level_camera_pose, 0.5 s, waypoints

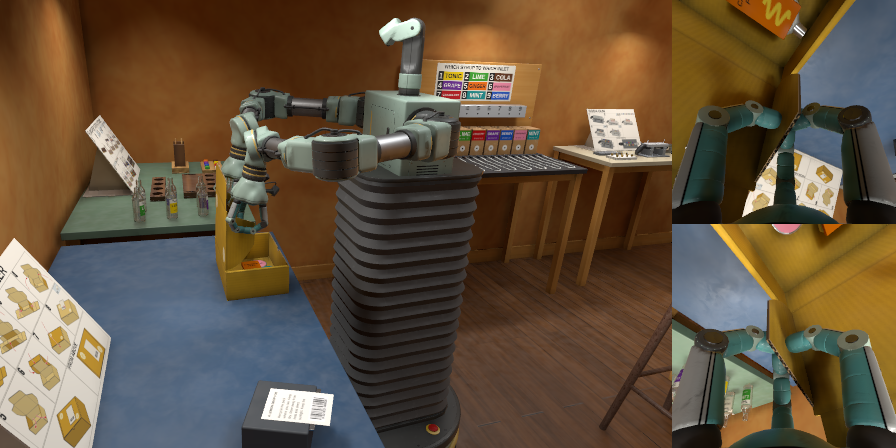R -300 471 1389, -20 98 -6, -67 -19 -71, 2, tips 0 -10 130, 9 5 131, -7 1 126. L -223 471 1166, -20 98 -8, 97 19 -14, 1, tips 0 9 129, 9 -6 131, -6 -1 128. Base. Camera 660, 2 35 94, 100 -5 0
R425618597480598494433481429002t500500500i500500500m500500500 L444618542480598492597519486001t500500500i500500500m500500500 B500500500

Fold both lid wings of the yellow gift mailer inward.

R431623599459591487439463430007t500516488i478487478m519492486 L450623544460591485591537484006t500486490i479513479m518508482
